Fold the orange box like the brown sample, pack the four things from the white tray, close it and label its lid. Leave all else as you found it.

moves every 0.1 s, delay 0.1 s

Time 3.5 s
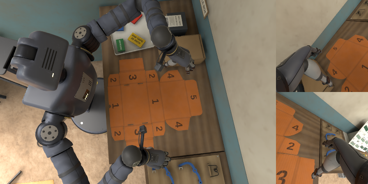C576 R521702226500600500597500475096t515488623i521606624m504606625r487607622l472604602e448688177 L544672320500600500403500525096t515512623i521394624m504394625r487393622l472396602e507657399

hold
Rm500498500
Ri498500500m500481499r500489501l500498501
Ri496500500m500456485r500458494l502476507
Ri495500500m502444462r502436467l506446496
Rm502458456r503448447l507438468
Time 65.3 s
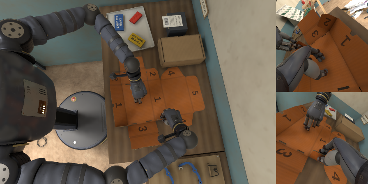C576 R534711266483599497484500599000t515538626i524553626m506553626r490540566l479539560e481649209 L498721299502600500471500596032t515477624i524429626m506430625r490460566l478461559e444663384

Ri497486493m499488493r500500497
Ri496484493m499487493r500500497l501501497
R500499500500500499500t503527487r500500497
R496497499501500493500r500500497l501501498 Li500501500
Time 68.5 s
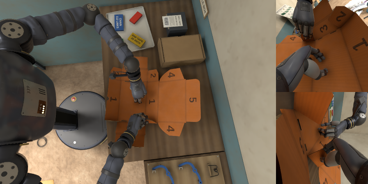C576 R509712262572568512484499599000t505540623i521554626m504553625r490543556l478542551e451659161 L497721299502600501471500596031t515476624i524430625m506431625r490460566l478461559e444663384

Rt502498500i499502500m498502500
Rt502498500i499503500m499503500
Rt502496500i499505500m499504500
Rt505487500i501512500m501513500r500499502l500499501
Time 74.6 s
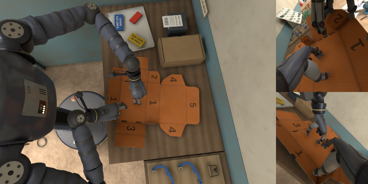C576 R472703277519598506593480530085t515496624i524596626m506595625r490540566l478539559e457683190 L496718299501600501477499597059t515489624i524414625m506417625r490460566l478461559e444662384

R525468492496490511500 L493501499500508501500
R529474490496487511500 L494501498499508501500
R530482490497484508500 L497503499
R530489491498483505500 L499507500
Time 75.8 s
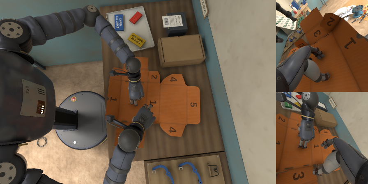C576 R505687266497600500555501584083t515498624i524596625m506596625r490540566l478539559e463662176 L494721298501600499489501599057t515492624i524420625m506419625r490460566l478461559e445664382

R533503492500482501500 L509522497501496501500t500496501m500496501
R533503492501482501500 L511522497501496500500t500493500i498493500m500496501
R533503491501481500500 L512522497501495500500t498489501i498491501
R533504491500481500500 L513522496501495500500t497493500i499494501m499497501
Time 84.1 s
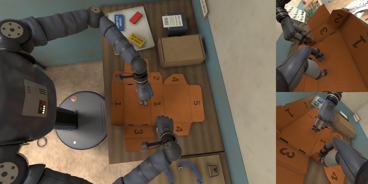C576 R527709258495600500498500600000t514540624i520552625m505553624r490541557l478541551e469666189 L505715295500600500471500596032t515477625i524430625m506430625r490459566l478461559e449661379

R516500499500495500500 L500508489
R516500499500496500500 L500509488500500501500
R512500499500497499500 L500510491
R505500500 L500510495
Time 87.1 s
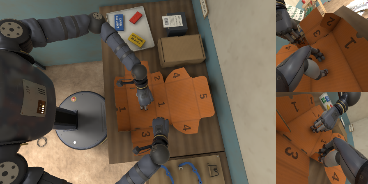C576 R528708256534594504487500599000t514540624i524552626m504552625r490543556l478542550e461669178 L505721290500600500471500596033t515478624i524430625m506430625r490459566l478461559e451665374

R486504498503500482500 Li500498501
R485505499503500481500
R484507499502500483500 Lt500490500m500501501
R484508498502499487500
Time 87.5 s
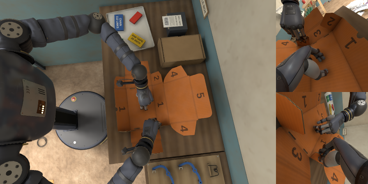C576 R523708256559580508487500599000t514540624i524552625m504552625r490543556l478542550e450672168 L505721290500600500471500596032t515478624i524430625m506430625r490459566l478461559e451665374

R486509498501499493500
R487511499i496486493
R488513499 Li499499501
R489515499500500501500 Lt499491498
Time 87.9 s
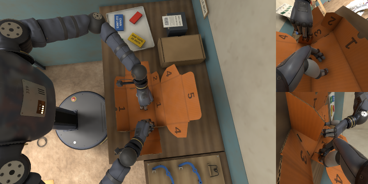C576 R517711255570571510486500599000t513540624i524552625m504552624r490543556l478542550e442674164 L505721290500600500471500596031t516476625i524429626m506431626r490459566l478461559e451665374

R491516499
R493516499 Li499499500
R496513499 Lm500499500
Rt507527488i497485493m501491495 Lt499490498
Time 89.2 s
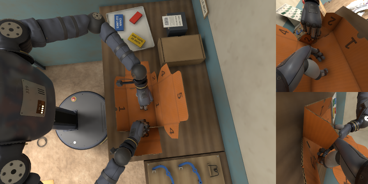C576 R512716254570571510486500599002t512536624i524554625m504553624r490543556l478542550e438675162 L505721290500600500471500596032t515476624i524429625m506429625r490459566l478461559e451665374

Rt502485500i500516500m501518501r500499504l500499503 Lt498490499i500502500
Rt502478500i500522500m501521501r500497505l501498506
Rt502481500i499520500m502520501r500499506l501499503
hold
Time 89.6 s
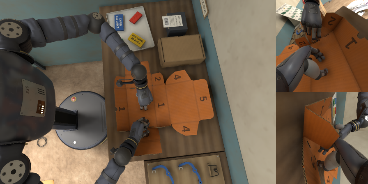C576 R512716254569571510486500599032t514523624i525570625m504570625r490541559l478541554e439675162 L505721290500600500471500596032t515476624i524429625m506430625r490459566l478461559e451665374

Rr500500504l501499503 Li500503500
Rr500500502 Lm500501500
Rt500498500r500500502
Rl500500502
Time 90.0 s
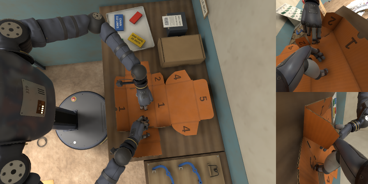C576 R512716254569571510486500599056t515511624i524582625m506582625r490540565l479539558e439675162 L505721290500600500471500596032t515477624i524429625m506430625r490459566l478461559e451665374

Rr500500501
hold
R503497500t501499500 Lt497490498i499503500
R502488499 Lm501500500
R502481499t500501500 Li499504500
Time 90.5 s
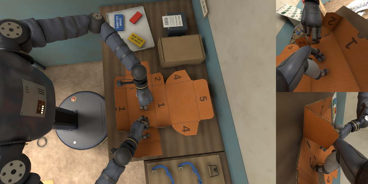C576 R512716254569571509486500599057t515510624i524582625m506583625r490540566l479539559e439675162 L505721290500600500471500596032t515477624i524429625m506431625r490459566l478461559e451665374

R501479500t500501500 Lm500499500
R501478501500502502500
R499477502501504503500 Lt497489499
R498481504503508505500 Li500503500
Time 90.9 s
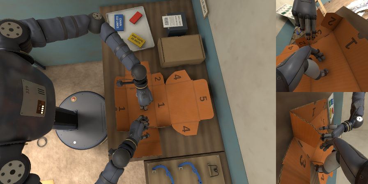C576 R511706254569572509487500599057t515510624i524582625m506583625r490540566l479539559e440672161 L505721289500600499471500596032t515477624i523430626m507430625r490459566l478461559e451665374

R497489506504513508500
R496495508504516509500 Lt497489498
R496497509504517509500
R495498509505516510500 Li500504499
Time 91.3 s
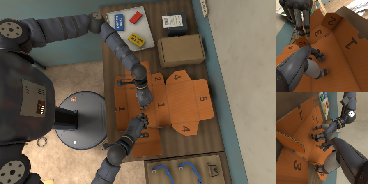C576 R508700256563578501504495600057t515510624i524583625m506583625r490540566l479539559e441675164 L505721289500600500471500596032t515477625i524430626m506430625r490459566l478461559e451665374

R495498508505516510500
R496498508505516509500
R496498508504517509500 Lt497489498
R496498508504517510500
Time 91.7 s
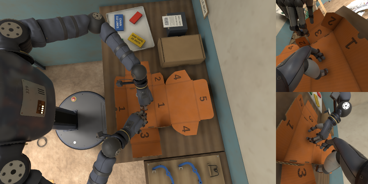C576 R504698259551586494529490595057t515510624i524583625m506583625r490540566l479539559e442682171 L505721290500600500471500596032t515477625i524430625m506430625r490459566l478461559e451665374

R496498508505516510500
R496498507505516509500
R496498507504516509500
R497498507504516509500
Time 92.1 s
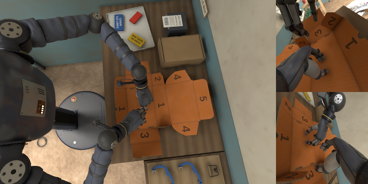C576 R500697262537592489553489584057t515510624i524583625m506583625r490540566l479539559e445687179 L505721290500600500471500596032t515476625i524430625m506430625r490459566l478461559e451665374

R497498508504516510500 Lt497488497
R496499507505516510500
R496499507505517509500 Li500505499
R496498507504517509500 Lt497490498
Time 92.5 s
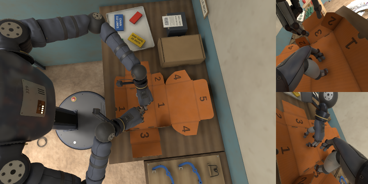C576 R497695266521597489572492569057t515510624i524583625m506583625r490540566l479539559e448691189 L505721289500600500471500596030t515475624i524430625m506430625r490459566l478461559e451665374

R496497507504516510500 Li499504500
R495499507504516510500 Lt499495500i499503500
R493501506505516509500 Lt499497500m500498501
R487506505505515507500 Lt500498500
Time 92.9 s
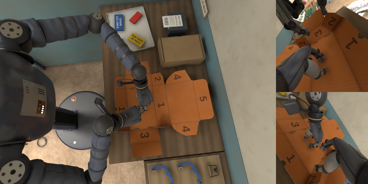C576 R493694268505600492588499548057t515510624i524583625m506583625r490540566l479539559e450694199 L505721289500600499471502596024t513470623i524431625m506431625r490459566l478461559e451665374

R479512504504514504500 Lt500500501i499503500
R473518502503511501500 Lt501501501m500498501
R470522500502507498500 Lt501502501i499502500
R470525499502504496500 Lt502503502i499502501
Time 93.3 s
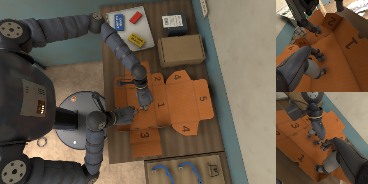C576 R483698270498600499596502530057t515510624i524583625m506583625r490540566l479539559e444699203 L505721289501600499471502596024t513470623i524431625m506431625r490459566l478461559e451665374

R471525499502503495500 Lt502505502m500497501
R481524499502502494500 Lt503506502i500501501
R498522500502501492500 Lt503506502
R510519501502500490500 Lt503507502i500499500
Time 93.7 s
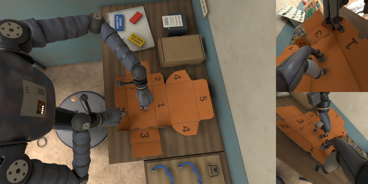C576 R471708270506600502597493524057t515510624i524583625m506583625r490540566l479539559e430704196 L505721289501600499471502596025t513471623i524433626m506429625r490459566l478461559e451665374

R515516502502500490500 Lt504508502i499498500
R512512501502500493500e496497488 Lt504509502
R508506501e500498493 Lt504510502i499498500m500500501
Lt504511502i500497500
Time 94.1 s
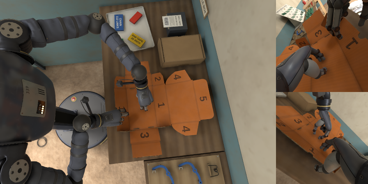C576 R475714270520598505595479524057t515510624i524583625m506583625r490540566l479539559e425703190 L505721289501600499471501596026t514471624i523432625m506429625r490459566l478461559e451665374

R503501501 Lt505512502i500497501
Lt505513502m500500501
Lt505514502i500497501
Li501496501
R502501501 Lt505515503
Li501495501
Lt505516503
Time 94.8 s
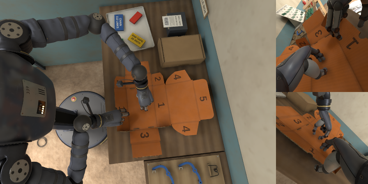C576 R475714270520598505595479524057t515510624i524583625m506583625r490540566l479539559e425703189 L506721289501600499471501596026t515472624i524432625m507430625r490459566l478461559e451665373

R502501501 Lt505517502i500495500
Lt504518502
R503501501t500505500i500495500m500495500 Lt504519502
R505502502 Lm499498500
R507502502500500501500t500505500i500495500m500495500 Lt505520502
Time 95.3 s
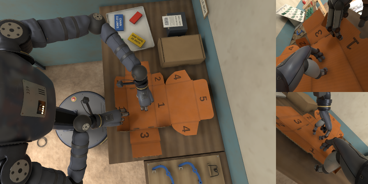C576 R475714270520598505595479524055t515511624i524582625m506582625r490540566l479539559e425703189 L506721289501600500471501596028t515473624i524428625m507431626r490459566l478461559e451665373

R507499502499500502500t500504500i500495500m500495500
R507495502499500503500t500504500i500495500m500495500 Lt505521502i500500501
R508494501501500504500t500504500i500495500m500495500 Lt504522502
R509495501502500504500t500499500i500495500m500495500
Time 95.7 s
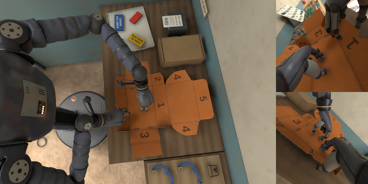C576 R477713271518598505595481524043t515516624i524575625m506575625r490540566l479539559e427703191 L506721289501600500471500596029t515473624i524428625m506429625r490459566l478461559e451665373

R510495501503500505500i500495500m500495500 Lt504522501m501501500
R510495501504500505500i500495500m500495500 Lt504522501i500499500
R510496501504499505500i500495500m500495500 Lt504523501
R511497501504499505500i500495500m500495500 Li500499501
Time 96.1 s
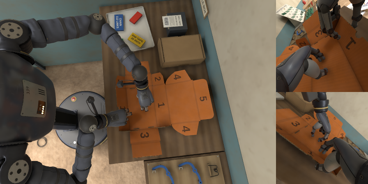C576 R480711271512599509596487523039t515514624i524569625m506569625r490540566l479539559e430703192 L506721288501600499471501596030t515475624i524430626m506430625r490459566l478461559e451665373

R512498501505500505500i500495500m500495500
R512498501505500505500i500495500m500495500 Lt504523502
R512499501505499505500i500495500m500495500 Li501499500
R511500501505499504500i500495500m500495500 Lt503517501
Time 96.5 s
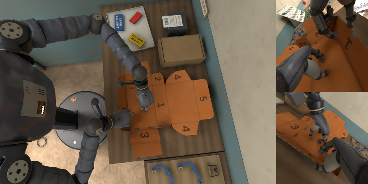C576 R483709271504599516597492523035t515512624i524563625m506562625r490540566l479539559e432702192 L506721288501600499471501596035t516480625i523430626m507430625r490459566l478461559e451665373

R508501500503500503500i500495500m500495500 Lt502514500
Ri500495500m500495500 Lt501511500i500501499
Rt499503500i500495500m500495500 Lt501507501
Ri500494500m500495500 Lt500502501
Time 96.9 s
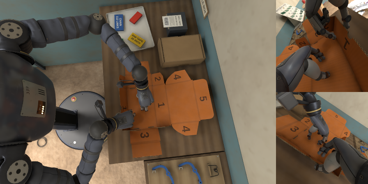C576 R485708271500598521597495524029t516512625i524557626m506556626r490540566l479539559e433701191 L506721288500600500471500596044t517488625i524429625m507430625r490459566l478461559e452665373

Rt499508499i499498499m500499499 Lt500499501i500502500
Rt500518498i498496497m500496497r500500498l500500498 Lt499496500
Rt501528495i497493496m500493495r500500497l500500497 Lt499493499
Rt502530493i498490495m499490494l501500497 Lt499490499m499501500
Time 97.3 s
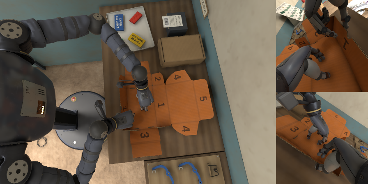C576 R485708272500598521597495523020t516516624i523551624m506552624r490540566l479539559e432701191 L506721289500600501471499596045t517490626i524429625m507430625r490459566l478461559e452665373

Ri499493497r500500497l501501497 Lt498488499
Rt502518494i498491497m499492497r500500497 Lt498485499
Rt502518494i497490497m500493498l500500498 Lt498483498i499504500
Rt502520493i497488496m499491498r500500497l500500498 Lt498482498
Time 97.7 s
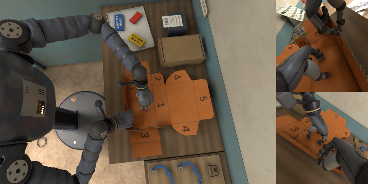C576 R485708271500598521597495523000t516532622i522546622m505545620r490540562l479540555e432701191 L506721289500600500471500596044t517488625i524428625m506430625r490459566l478461559e451665373

Rt502523492m498490497l500500498 Lt498480497m501500500
Rt502525491r500501497l500501498 Lt498478497i500506500
Rl500501498 Lt498477496i500507499
Rt502527490i497493497 Lt499478496i500507499
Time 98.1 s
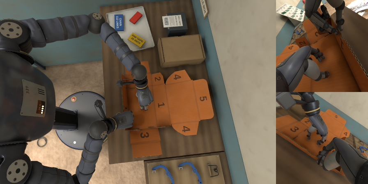C576 R485708272501598521597494523000t516529623i522542623m506542622r490540559l479540553e433701191 L505721289500600500471500596040t515484625i524427626m506431625r490459566l478461559e451665374

Rr499501499l500501499 Lt499481496i500508499
Lt500492499i500503500m500495500
R505504502 Lt501513503i500496501m500488501
R508506502t503527490i496492496r500501499 Lt501520503i500494501m500486501
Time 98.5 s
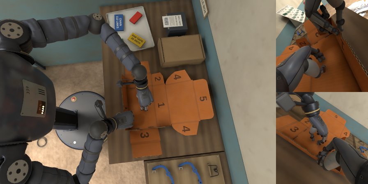C576 R485708271501598521597494523000t516529623i523543623m506542623r490541557l478541551e433701191 L506721288501600497471503596016t514463621i524431624m507432624r490459566l478461559e451666374

R511508503 Lt501522503i500493501m499488501
R512509503501500501500 Lt501524503i500491502m499491501
R509509502t502526490i497494497m499495497r500501499 Lt501525503i500490502
L499519505t502526502i500489501m500496501
